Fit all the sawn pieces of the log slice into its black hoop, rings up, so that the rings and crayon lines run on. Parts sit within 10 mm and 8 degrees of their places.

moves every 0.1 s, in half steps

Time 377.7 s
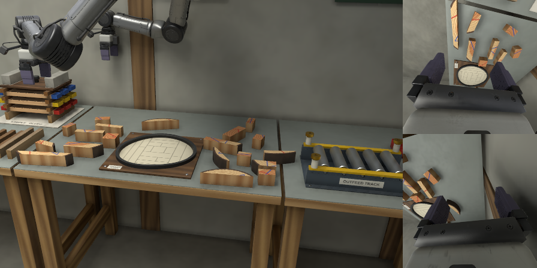C524 R392595690500600500517500599094e472557677 L357589564500600500517500599094e405547498

hold
R501500490 L505500494
R501500474 L514502481
R503500444 L530506460
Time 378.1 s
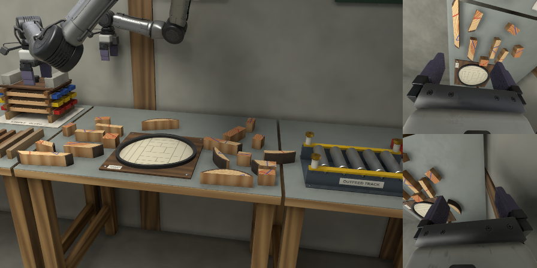C524 R392595688500600500517500599094e472558676 L358589563500600500517500599094e406548496

R504502413 L545508441
R505502390 L558510424
R505502378 L566512412
R506500371 L569512409
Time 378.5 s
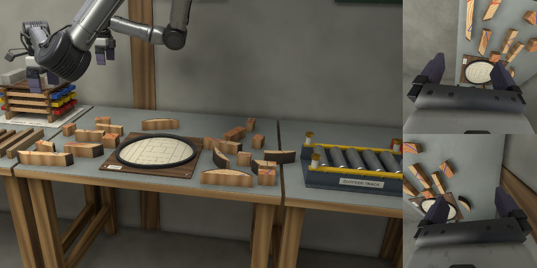C524 R393595666500600500517500599094e473563666 L370591547500600500517500599094e416550479

R505500369 L570512410
R505500369 L565510416
R506500371 L556508427
R506500371 L540506447
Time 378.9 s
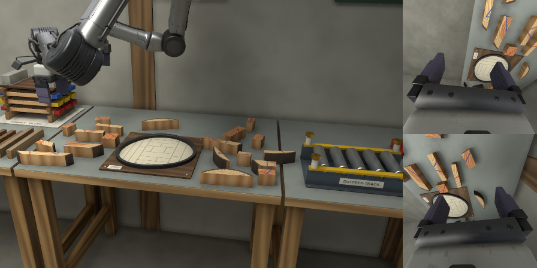C524 R394595633500600500517500599094e472568651 L386594527500600500517500599094e429546460

R505500372 L525504468
R503500371 L512502486
R503500371 L504500495
R503500371
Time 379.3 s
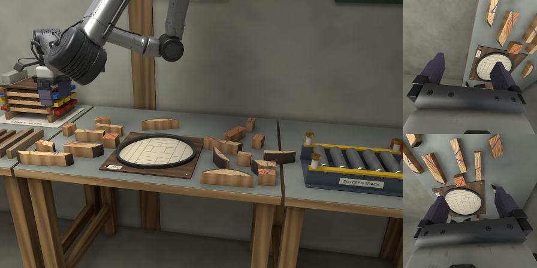C524 R395595608500600500517500599094e470571634 L388594524500600500517500599094e432545456

R505500372
R506500380
R505500396
R503498426
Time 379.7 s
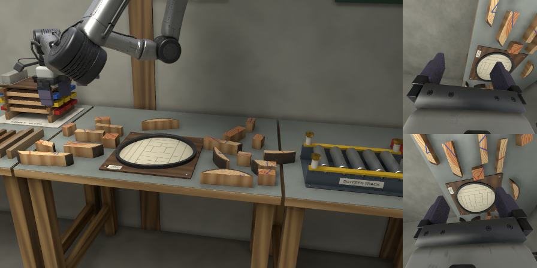C524 R396595582500600500517500599094e467570618 L388594524500600500517500599094e432545456

R502498454
R500500479
R501502493
hold
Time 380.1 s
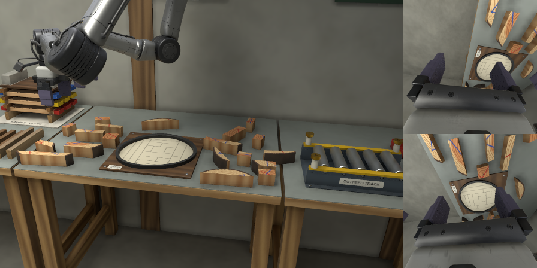C524 R397595576500600500517500599094e466569614 L388594524500600500517500599094e432545456

hold
hold
B500500498
B501500493
B501500487
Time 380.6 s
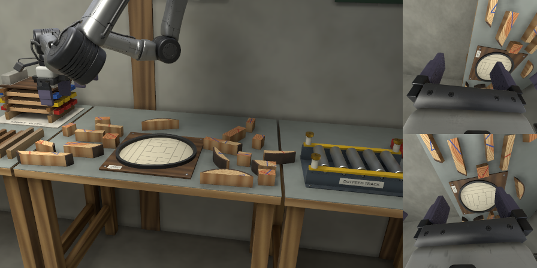C524 R397595576500600500517500599094e467569614 L388594525500600500517500599094e431545456

B502500480
B503500472
B503500466
B504500460
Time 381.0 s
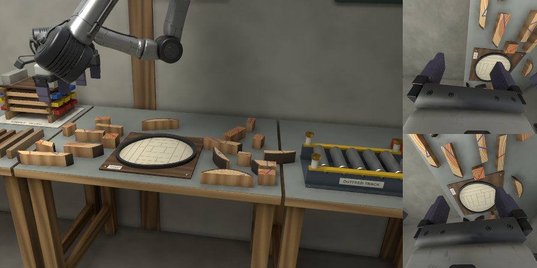C524 R396595584500600500525500597094e469569616 L383594533500600500525500597094e421545461

B505501454
B505501448
B506501443
B507501438
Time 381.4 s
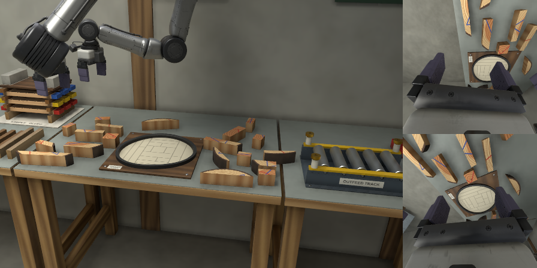C524 R398595598500600500540500592094e474569618 L377594550500600500540500592094e403545473

B507501434
B508503430
B508504427
B509503423
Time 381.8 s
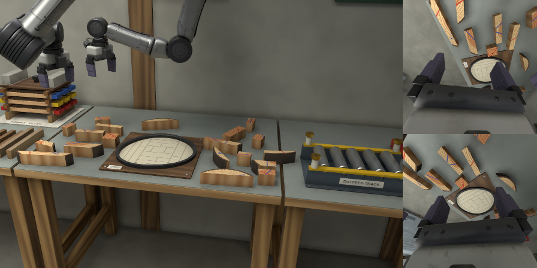C524 R402595616500600500558500581094e481569619 L371594573500600499558500581094e381545493

B509504421
B509505419
B509506417
L500500502 B508507416
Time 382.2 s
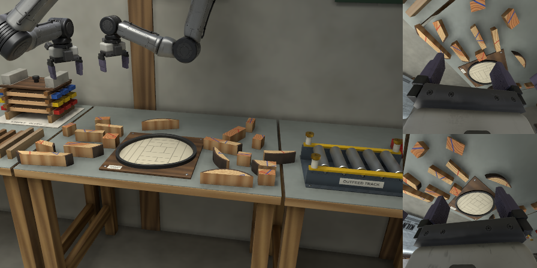C524 R412595635500600500577500564094e489569618 L371594601500600500577500564094e360545520

B508507417
B508507417
B507507417
B506508419
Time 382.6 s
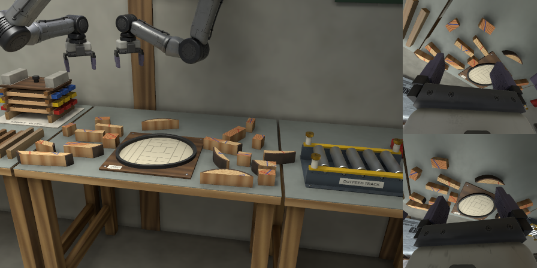C524 R425595650500600500590500543094e496569614 L378594627500600500590500543094e347545552

B505508421
B505508424
B504508427
B503507430
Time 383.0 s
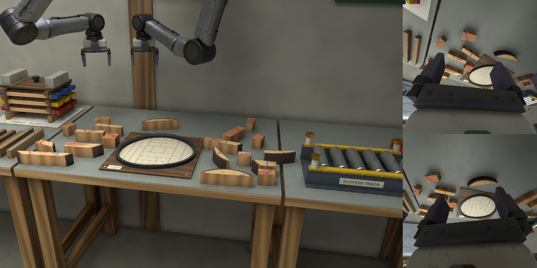C524 R441595659500600500598500520094e501569607 L389594648500600500598500520094e342545582

R499500498 B503507434
B502507439
B502506444
B502505449
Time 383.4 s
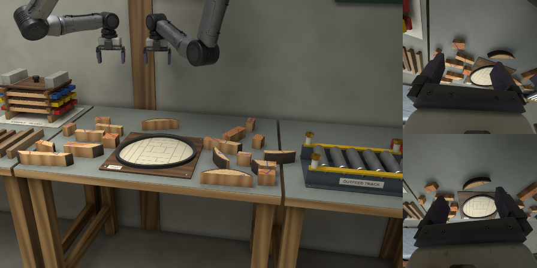C524 R454595662500600500600500502094e504569601 L402594661500600500600500502094e343545606

B501504455
B500504461
B500503467
B500502473
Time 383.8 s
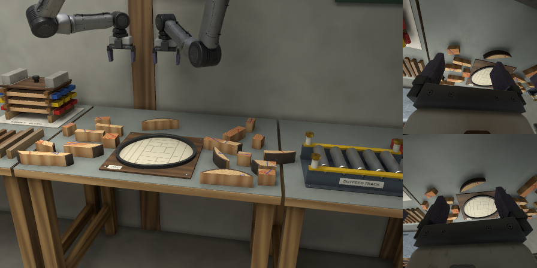C524 R463595663500600500600500490094e506569596 L411594668500600500600500490094e346545621

B500502480
B500502487
hold
hold
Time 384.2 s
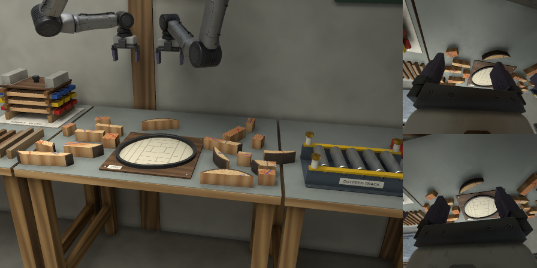C524 R467595663500600500599500485094e506569594 L415594671500600500599500485094e348545626

B500500500
R500506500e500506500 L500506500e500506500
R500522500e500522500 L500522500e500522500
R500538500e500536500 L500538500e500538500
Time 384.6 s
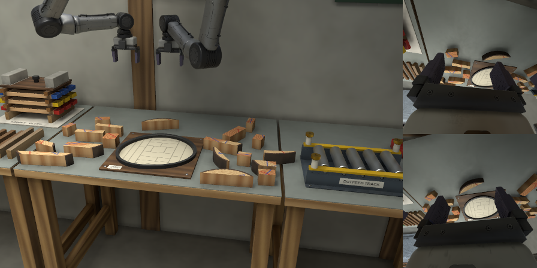C524 R467596663500600500599500485094e506571594 L415595671500600500599500485094e348547626

R501546499e501542499 L501546499e501544499
R500546500e501542499 L500546500e501542499
R500542500e500540500 L500542500e500540500
R500530500e499538501 L500530500e497536503
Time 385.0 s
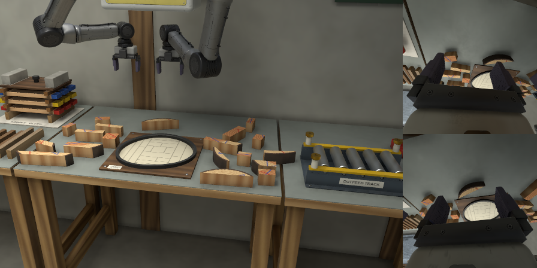C524 R467606663500600500599500485094e506580594 L415605671500600500599500485094e348556625

Le497520503
hold
hold
hold
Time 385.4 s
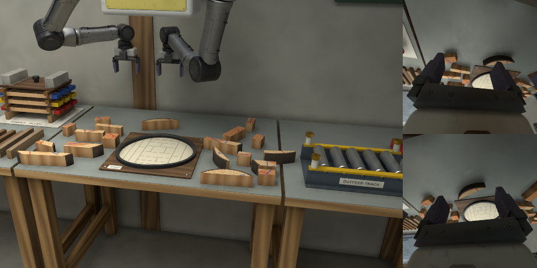C524 R467609663500600500599500485094e506583594 L415608671500600500599500485094e347558626

hold
R511508491500496500473 L499510486500508500473
R529518480500490500500 L498524469500516500500
R552532460500480500500 L498542442500528500500
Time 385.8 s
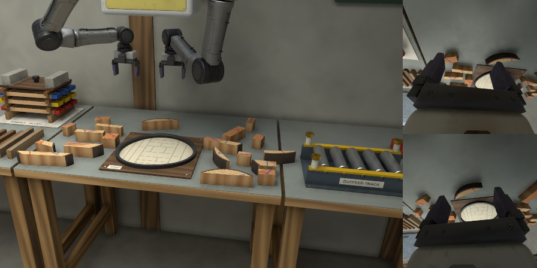C524 R470610661500600500599500488089e509584592 L415610668500600500598500479094e346558624

R571542448500472500500 L497554422500540500500
R587550436500468500500 L495562404500550500500
R595554430500464500500 L494566396500556500500
R599552428500464500500 L494564393500556500500
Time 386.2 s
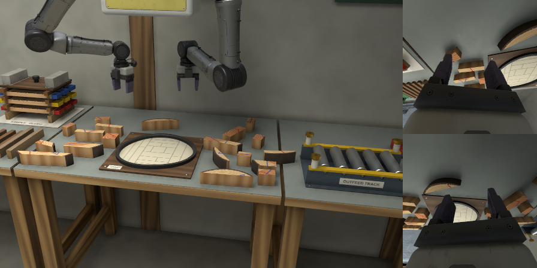C524 R488621648500600500599500512067e529586578 L414623648499600500584500446067e342558615

R598550429500464500500 L494560393500556500500
R597546431500464500500 L494554393500556500500
R598544429500464500500 L494550393500556500500
R598540429500462500500 L493546394500556500500
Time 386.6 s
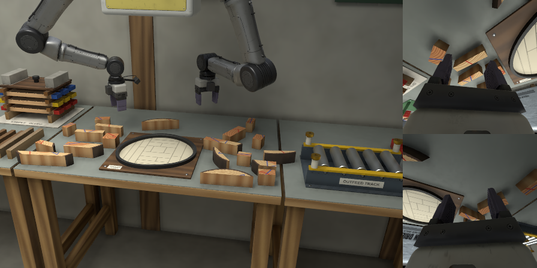C524 R512632630500600500591500543067e553580562 L413637621500600501549501413067e339558607

R597538428500462500500 L494542393500558500500
R598536429500464500500 L494534393500558500500
R598534429500464500500 L493528394500554500500
R598530429500464500500 L495518407500548500500e502504483
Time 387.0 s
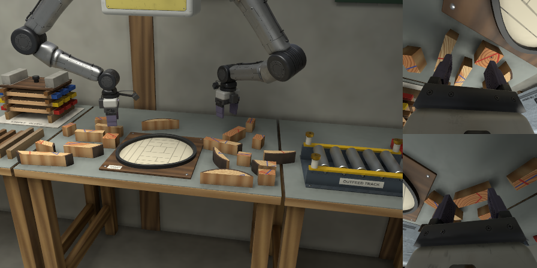C524 R534640614500600500575500566067e574567551 L411644598500600501509501400067e339559600

R597528428500464500500 L496508424499540501500
R598522429499464499500 L496504451499528501500
R597516431499464499500 L497502470499516499500
R584510439500468500500 L501500487
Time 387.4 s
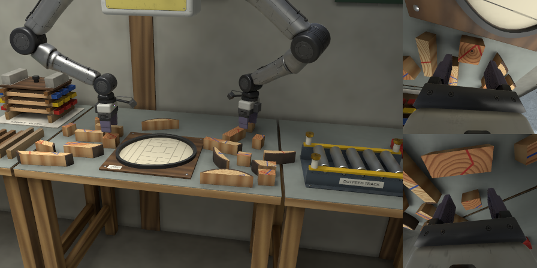C524 R555644599500600500554500584067e590550546 L411645588500600500490500401067e339560598

R569504449500474500500
R546502466500482500500
R527502481500490500500 L499500501
R511500491500496500500
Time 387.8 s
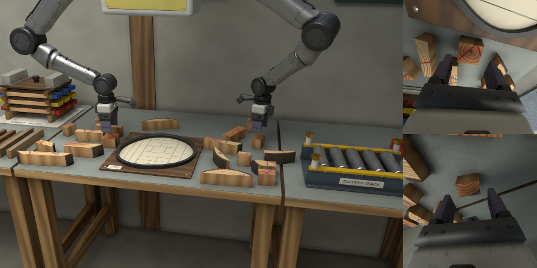C524 R564645593500600500544500590067e597540546 L411645588500600500490500401067e339560598

hold
hold
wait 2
R500522500
R500542497
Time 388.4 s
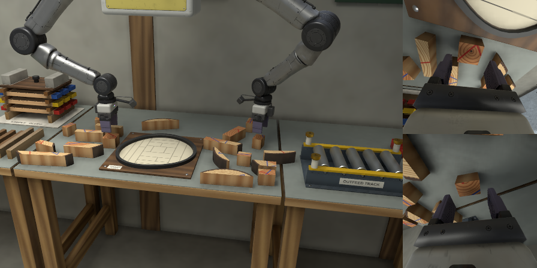C524 R564645592500600500543500590067e596541546 L411645588500600500490500400067e339560598

R500544494
R501536496
R504526498
R500520500
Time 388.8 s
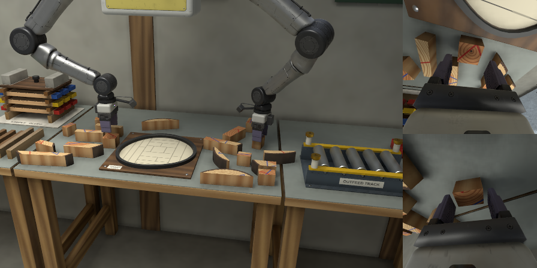C524 R565655592500600500544500590067e593546546 L411645588500600500490500400067e339560598

hold
R500502500
hold
hold
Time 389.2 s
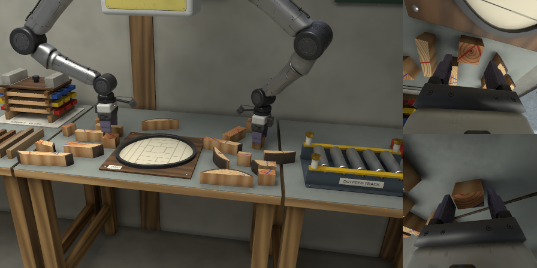C524 R565656592500600500544500590067e592547546 L411645588500600500490500400067e339560598

R500500500500502500477
hold
hold
hold
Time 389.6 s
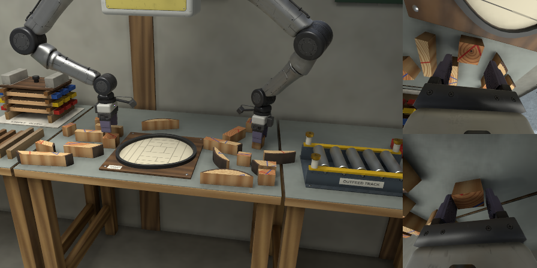C524 R565656592500600500544500590055e592547546 L411645588500600500490500400067e339560598

hold
hold
R500498500
R500486500
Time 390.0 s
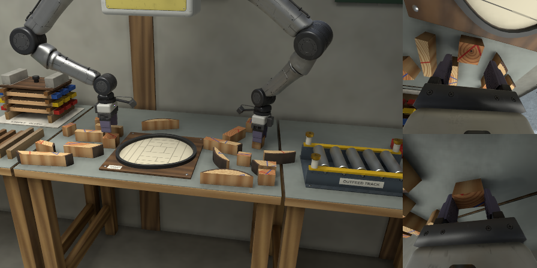C524 R565655591500600500544500590052e592547546 L411645588500600500490500400067e339560598

R500468500
R500446500
R499430499
R487438496500498500500
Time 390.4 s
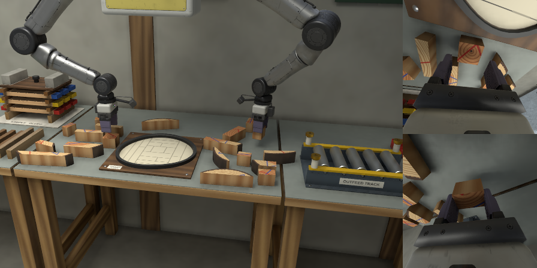C524 R564643591500600500544500590052e597539546 L411645588500600500490500400067e339560598

R467456495500496500500
R437474489499494501500
R413484484499492501500
R394492480500490500500
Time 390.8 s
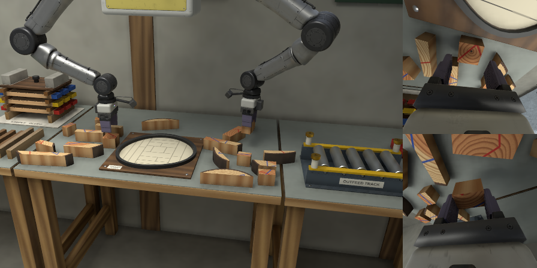C524 R549637589500600500539500592052e596540544 L411645588500600500490500400067e339560598

R384496480500490500500
R381500480500490500500
R381500480500488500500
R380500478500488500500
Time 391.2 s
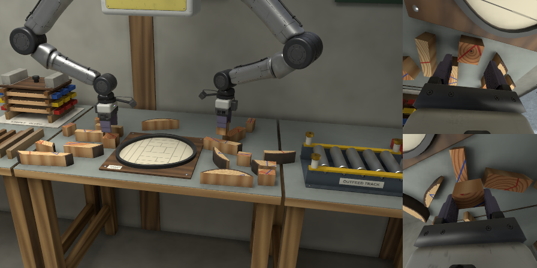C524 R523637584500600500531500595052e582554538 L411645588500600500490500400067e339560598

R380500478500490500500
R383500478501490501500
R383502478500488500500
R383504478500488500500
